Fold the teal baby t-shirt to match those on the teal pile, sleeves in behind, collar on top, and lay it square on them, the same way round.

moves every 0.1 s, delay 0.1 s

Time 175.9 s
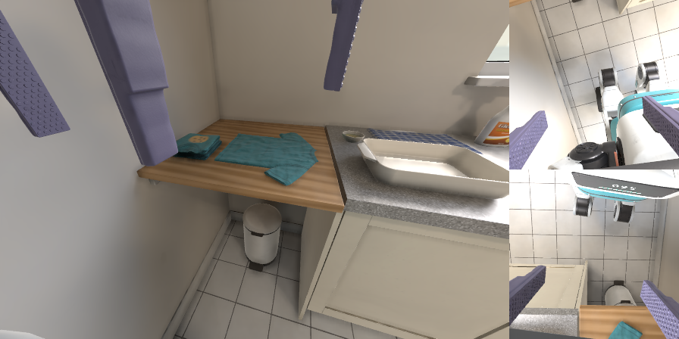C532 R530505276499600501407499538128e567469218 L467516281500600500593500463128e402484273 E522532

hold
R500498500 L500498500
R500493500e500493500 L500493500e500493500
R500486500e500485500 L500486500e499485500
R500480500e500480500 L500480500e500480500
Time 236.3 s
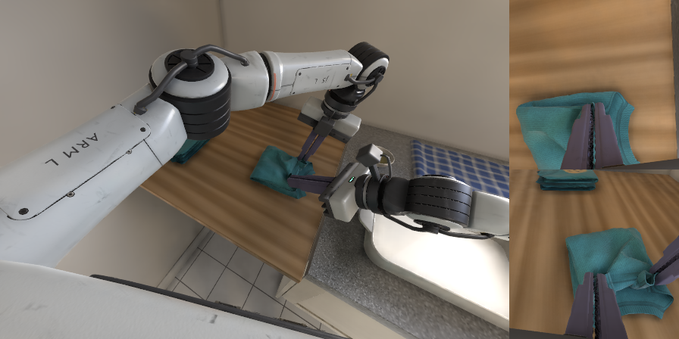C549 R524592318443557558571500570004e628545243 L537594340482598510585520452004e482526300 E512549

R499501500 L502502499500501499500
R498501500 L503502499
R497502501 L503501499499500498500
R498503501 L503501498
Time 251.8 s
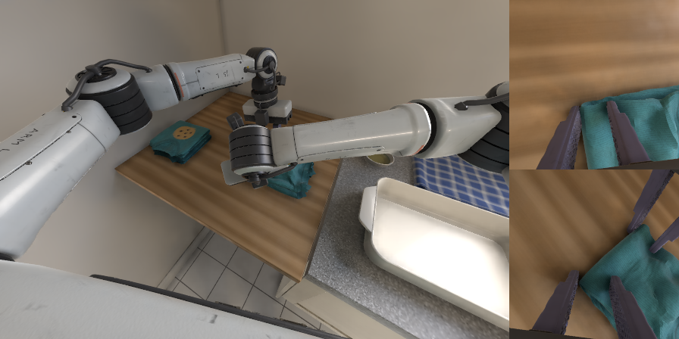C549 R502599328504585553596483521039e573528287 L515600353517598491588481456035e444534313 E512549

R504500501500500500497 L503500499
R503500501 L503500499500500500497
R502500501500500500497
L500500500500500500497
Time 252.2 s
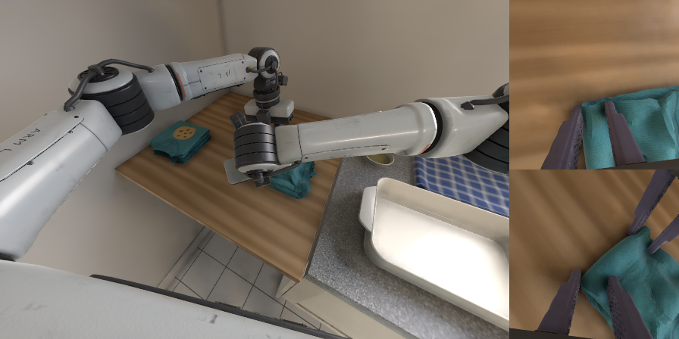C549 R503599329504585553596482521033e574528287 L516600352517598491588481456029e445534313 E512549

R500501500500500500497
L500501500500500500497
R500501500500500500497
L500501500500500500497
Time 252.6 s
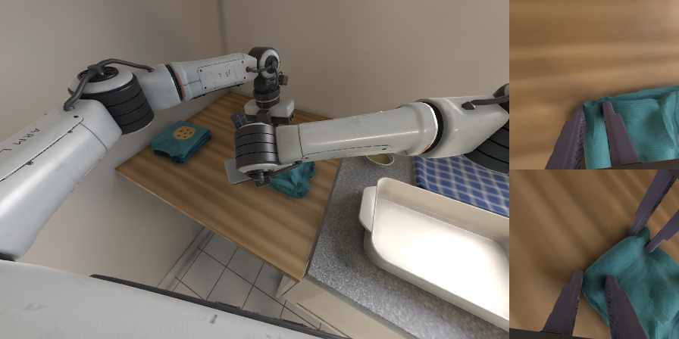C549 R503599329504585553596482521027e574528287 L517600352517598491588481456024e445534313 E512549

R500501500500500500497
L500501500500500500497
R499501500500500500497
L500501501500500500497
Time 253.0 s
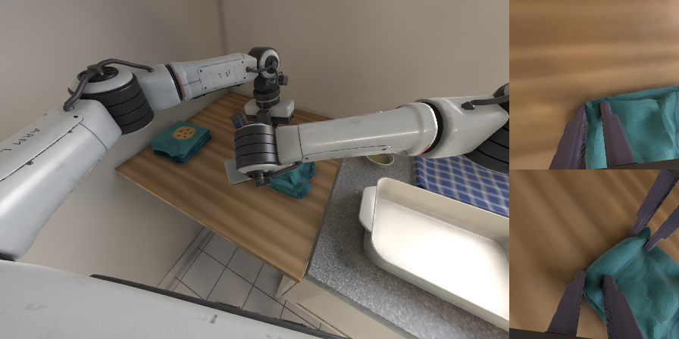C549 R504599329504585553596482521022e574528287 L517600352518598491588480456018e445534313 E512549

R499501500500500500497
L500501500500500500497
R499501500499500501497
L499501501500500500497
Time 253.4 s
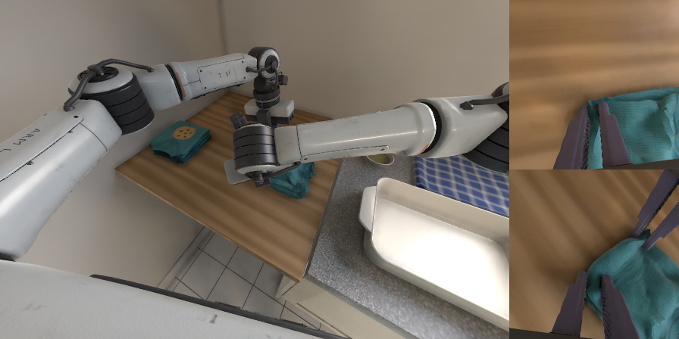C549 R503599329504585553596482521017e574528287 L517600352518598491588480456013e445534313 E512549

R500501500500500500497
R500501500500500500500
R499501500500500500497 L500502500500500500497
hold
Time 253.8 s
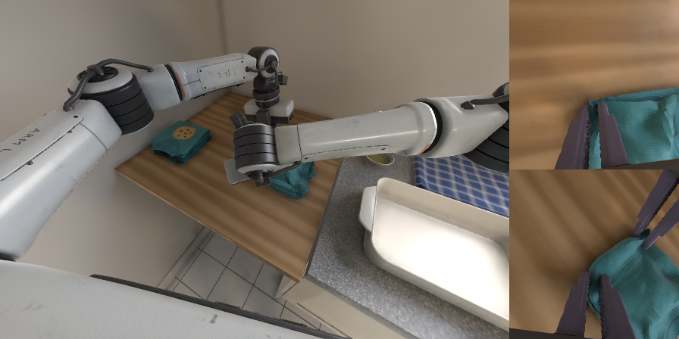C549 R504598329505584553596482521012e574528287 L516600352518598491588480456009e445534313 E512549

R499502500499500500497
hold
hold
L500502500500500500496
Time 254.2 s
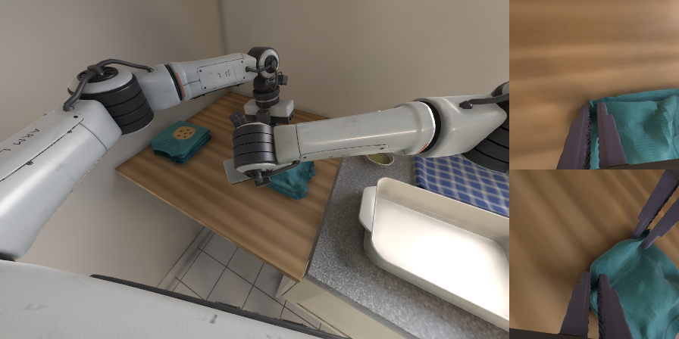C549 R504598329505585553596481521010e573528287 L516600352518598491588480456009e445534313 E512549

R499501500500500501497 L500501500500500500497
hold
hold
hold
R499502499499499500497
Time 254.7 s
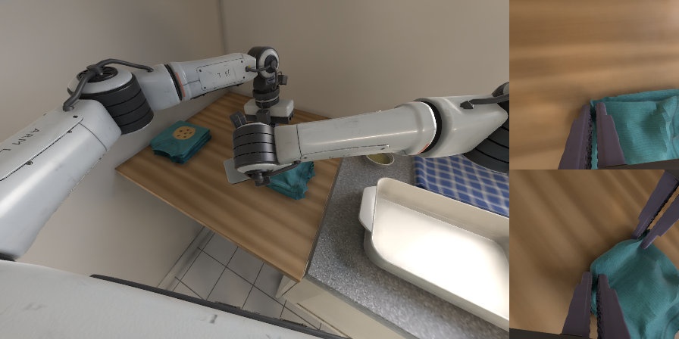C549 R504598329505584553596482520008e574528287 L516600352518598491588480456007e445534313 E512549

R499502499499499500505
R499502500500500501505
R500500499 L501500500
R501498499499499502500 L502498500500500501500
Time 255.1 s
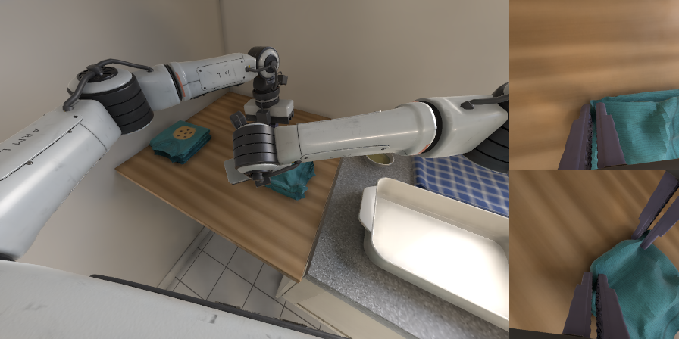C549 R504598329504584554596482521007e574528287 L516600352518598491588480456007e445534313 E512549

R502495499499499502500 L503495499501500502500
R504493498500499503500 L504493498501500502500
R504491497500498503500 L504491498501500502500
R504489498500498503500e513492495 L504489498502500502500
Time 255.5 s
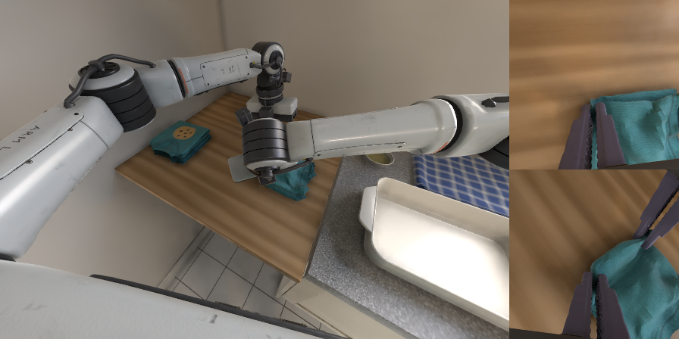C549 R505596328500585553596485523007e577527286 L518597352515598492588483456007e446532313 E512549

R503487498500498504500 L504487498502500503500
R504486498500498504500 L504486498501500503500
R504485498500497504500 L504485498501500503500
R503484498500497505500 L502485499502500503500
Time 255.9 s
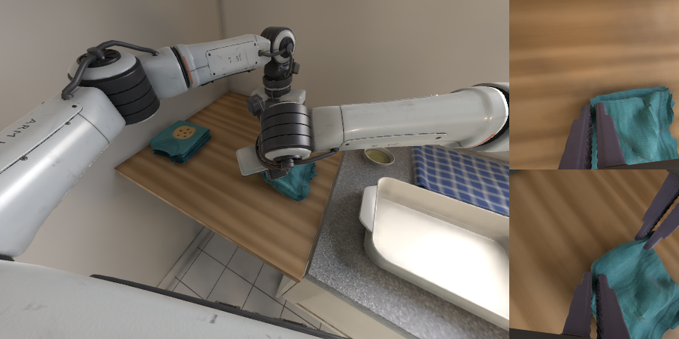C549 R507589327492584553596492527007e585523282 L520590351511599494589488456007e451528312 E512549

R502483498500498504500 L502483499502500503500
R501482499501498503500 L502482499501499503500
R501482499 L501481499501499503500
R501480499501499501500 L501480499502499503500
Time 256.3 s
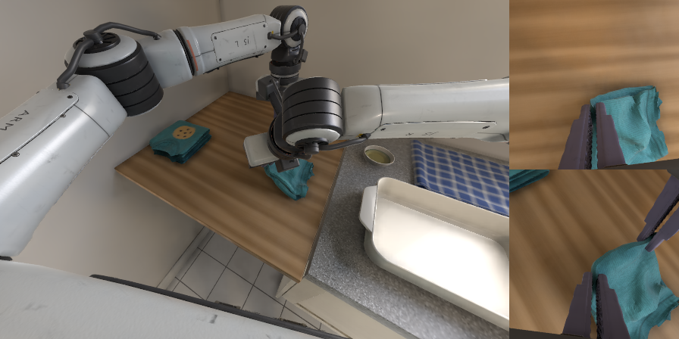C549 R507581326487583554596496529007e590521280 L520582350506600497590493456007e454523310 E512549

R501479499502499501500 L500479499502499503500
R501479499 L501479499501499503500
R501480499501500501500 L500480500501499503500
R500480499501499501500 L499481500501499502500
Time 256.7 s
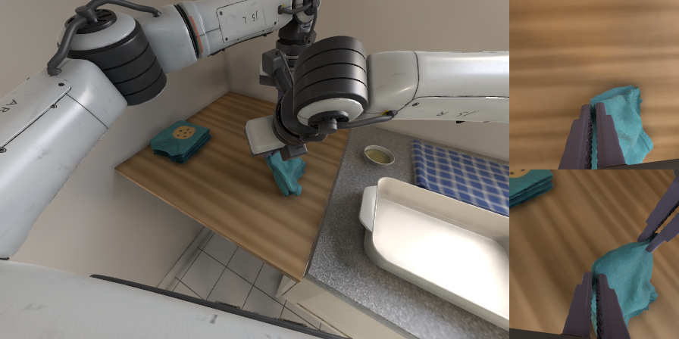C549 R508571326485582556595496530007e592517278 L520573350501600499590498457007e458518308 E512549

R499482499501498501500 L499481500501498502500
R498482501502498501500e503491496 L498482500501497501500
R498483502502498501500e502490496 L496483502500496500500
R496483501501498501500 L493483503500496500500
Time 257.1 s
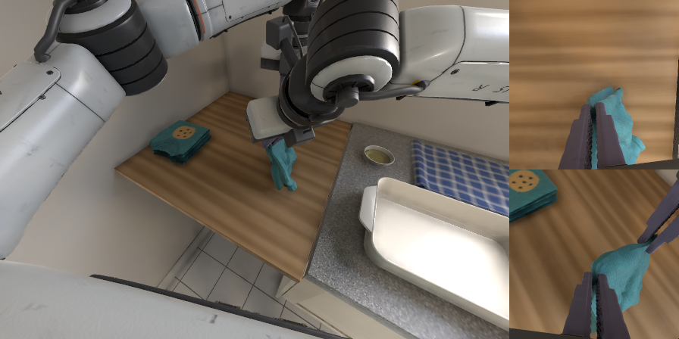C549 R507564326483580557595497532007e593514277 L520565350500600500592500461007e460514307 E512549

R495484502501497501500 L493485504500497500500
R494486502501497500500 L492486504500497500500
R494487503501498500500 L491488504500497500500
R494489503501498501500 L490488505500497501500
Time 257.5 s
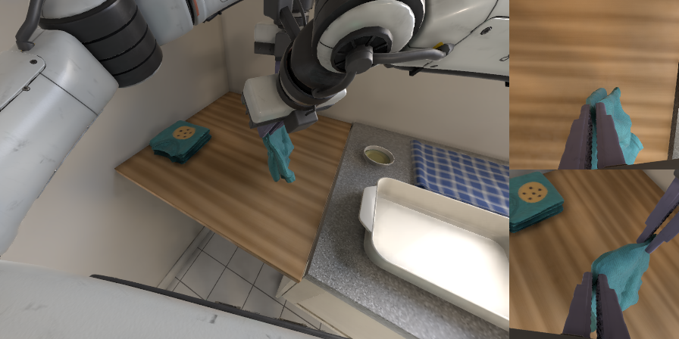C549 R505557327480579558593497536007e592511276 L516559351500600500594500465007e460511306 E512549

R495490503501498501500 L491489505500498501500
R496491502 L493492503500498500500
R496493501501499500500 L493494503500498500500
R496495502501499500500 L494495503
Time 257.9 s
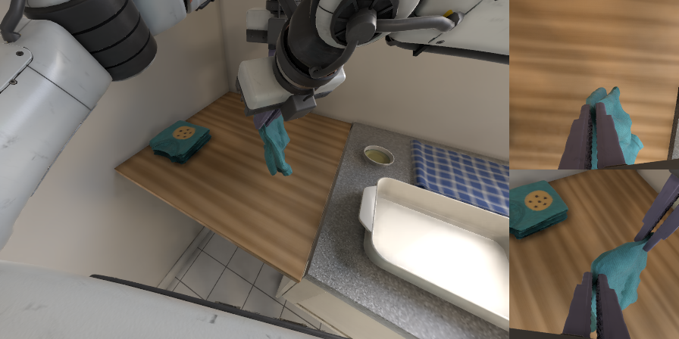C549 R503553328479578558592497538007e591510276 L512555353500600500595500469007e459509305 E512549

R498497501 L498497502501499500500
R500499500
L500499500
hold
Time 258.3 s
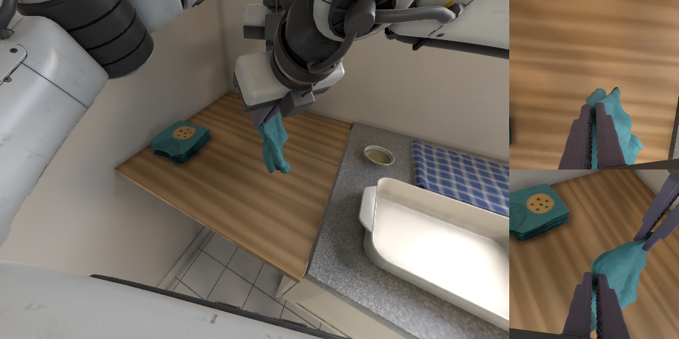C549 R502552328478578559592497538007e590509276 L512553354500600500595500470007e458508305 E512549

R500500500
hold
hold
hold
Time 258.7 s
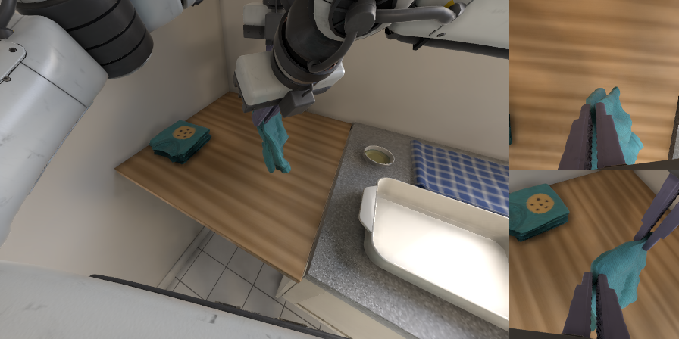C549 R502552328478578559592497538007e590509276 L511553354500600500595500470007e458508305 E512549

hold
hold
hold
hold
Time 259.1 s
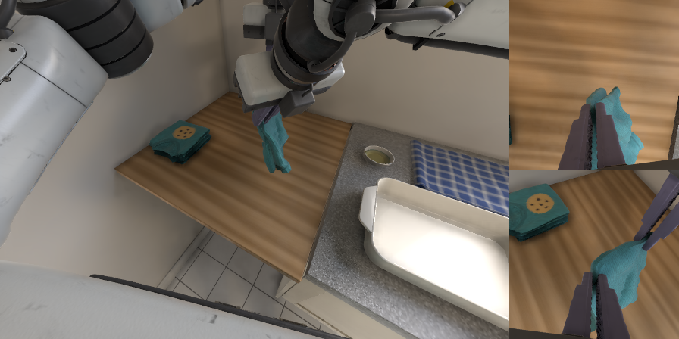C549 R502552328478578559592497538007e590509276 L511553354500600500595500470007e458508305 E512549

hold
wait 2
R498500501500499501500 L498500501500499501500
R497499502 L495499502500498501500
R496499502500499501500 L494498504500498501500
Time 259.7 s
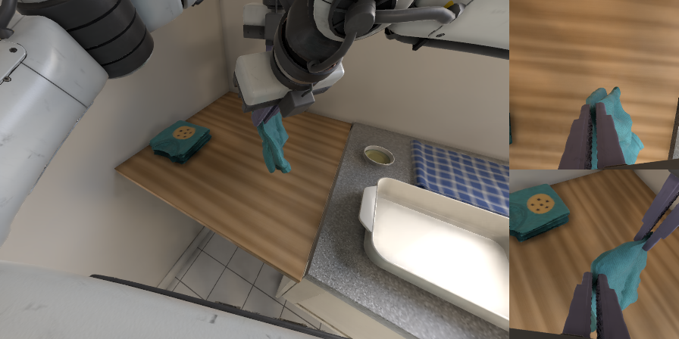C549 R502552329478578559592497539007e590510276 L511553354500600500595501470007e459508305 E512549

R494499502501498501500 L492498504501497501500
R493499503501498501500 L491498504501496501500
R492499504500498501500 L490498505501496502500
R492499504500498502500 L488498506501496502500
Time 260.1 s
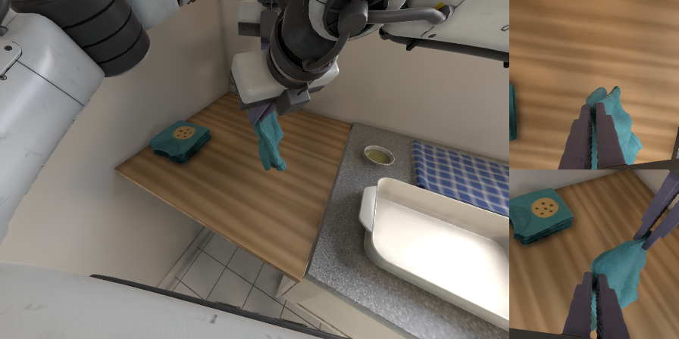C549 R499551330475577559591498541007e589510277 L507552356498600501597502475007e457508305 E512549

R491499504501498502500 L487497506501496502500
R490498504501497502500 L486497506501495502500
R489498504501497502500 L485497506501495503500
R489498505501497503500 L483497506501495503500
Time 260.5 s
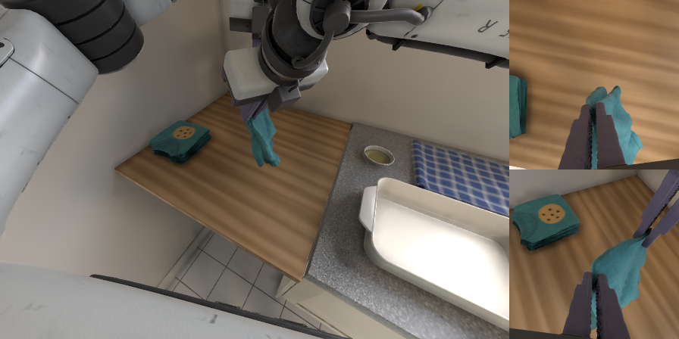C549 R495551332471576559590500544007e587511279 L501551359494600502598506482007e455507306 E512549

R488498505501497503500 L483497506501494502500
R487498505501497502500 L481497506501494503500
R487498506501497502500 L480497506501494503500
R486498506501496503500 L479497506502493503500
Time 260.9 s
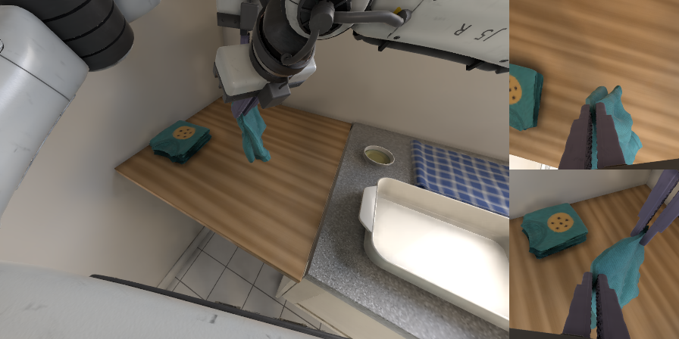C549 R490550334466574558588502548007e585513280 L494550361491600503599510490007e453506306 E512549

R485498506501496503500 L479497506502493503500
R485498505501496503500 L478498506501492503500
R485498505500495504500 L477498506501491503500
R483498505499494504500 L475498505501491504500
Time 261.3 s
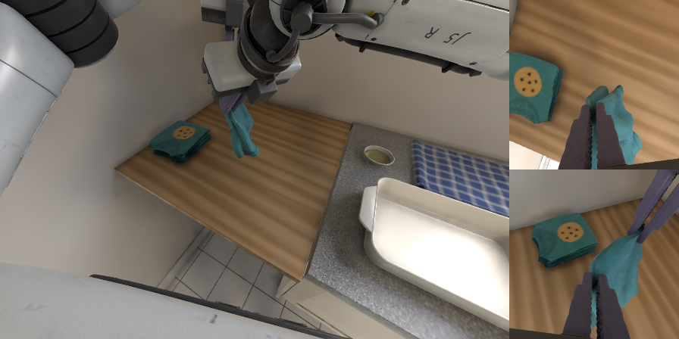C549 R484549337460571557585505553007e583514281 L485549364486599504599514501007e449506306 E512549

R482499504499494504500 L473498503501490504500
R481499503499495504500 L471498502501490503500e483495499
R481498502499494504500 L470498501502490503500e481492498
R480498501499494505500 L469498500502489504500e481492496
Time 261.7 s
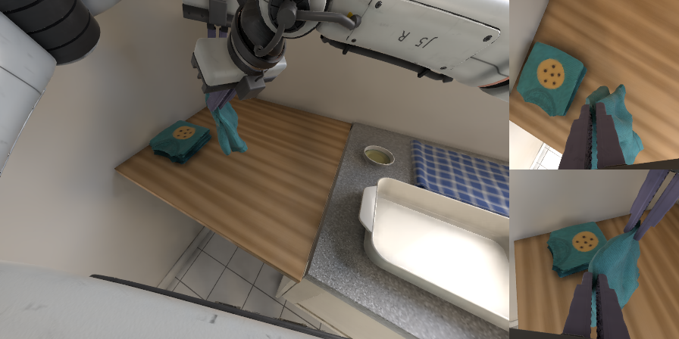C549 R475548339450569552579512560007e578518284 L471548365480598503596519518006e440504306 E512549

R480498502499494505500 L469498499501489504500e483491494
R480498501499494504500 L469498498501489503500e482491494
R480499500499494504500 L468499497501489503500e480494495
R479499500499494505500 L469499496501490503500e482493494
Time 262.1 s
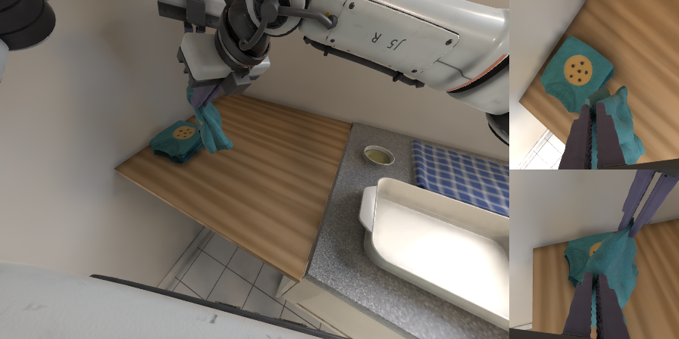C549 R467547339442567546573517566007e575521285 L459547365475597501592523532006e434501304 E512549

R480499501499494505500 L471499496501490503500e484492493
R482499501499495504500 L472499496501489504500
R483499501499495503500 L473499496501489504500
R483500500498495503500 L474500495501490503500
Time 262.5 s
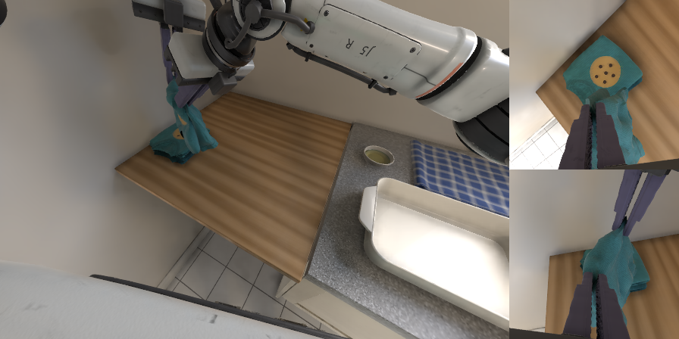C549 R458547340434564540565523572006e570525287 L445547363470595499584527547006e427498302 E512549

R483500500498495502500 L475500495500490502500
R484499500499495501500 L476499494500490502500
R485500500498495502500 L477499494500491503500
R485500500498496502500 L479500494500491503500
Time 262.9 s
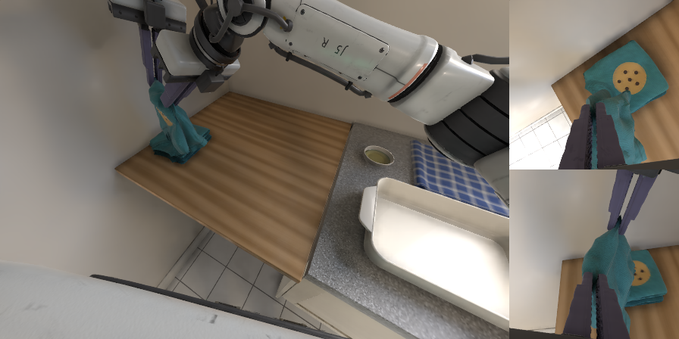C549 R450547340429563532558527577006e562527288 L433547361467594494574530561006e419498300 E512549

R486500500499496502500 L480501494500491503500
R486500499499496501500 L480500494500492502500
R487500499498496501500 L481499493500492502500
R488500499498496502500 L482500493500492502500
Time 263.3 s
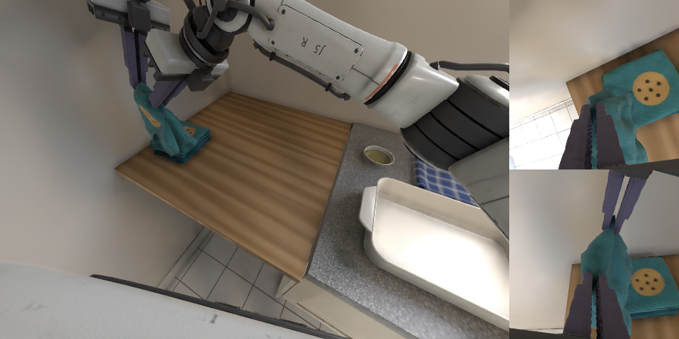C549 R444547340426562526553530579006e557529288 L425547358465593490565532569006e416499299 E512549

R489501500499497502500 L483500494500492502500
R490501500499497501500 L485500494500493502500
R490500499499497501500 L486500494500494502500
R491500499499497501500 L488501494500494502500e495497495
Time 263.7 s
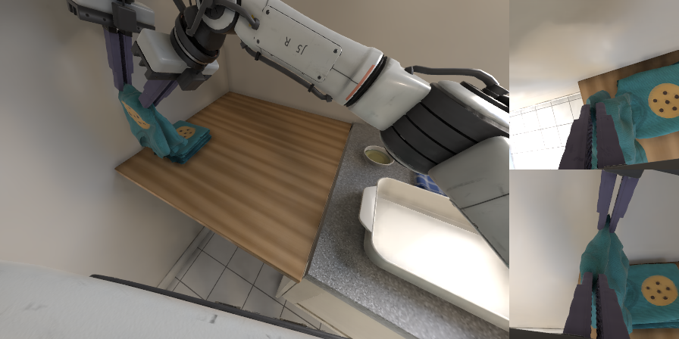C549 R438547340423560520547533582006e550530288 L416547355464592486555534577006e411499297 E512549

R493501500499498501500 L489501495500495502500e496496495
R493500499499498501500 L490500496500496501500e496498496
R494500499499498501500 L491500496500496501500
R495500500 L493500496500496501500
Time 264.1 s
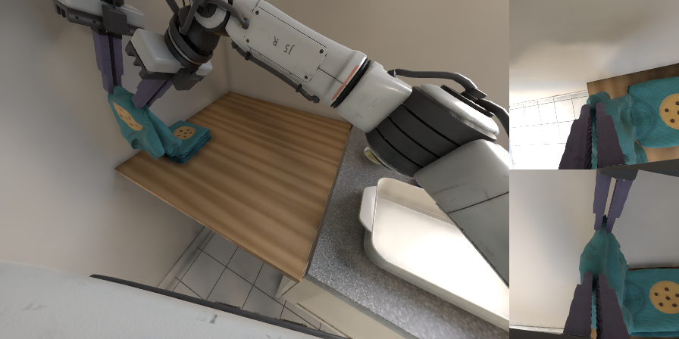C549 R435547339421560517544535583006e546531288 L412547353463591483548535581006e409498295 E512549

R496500500500499500500 L495500497500497501500
R498500500500499500500 L497500499
hold
L500500500
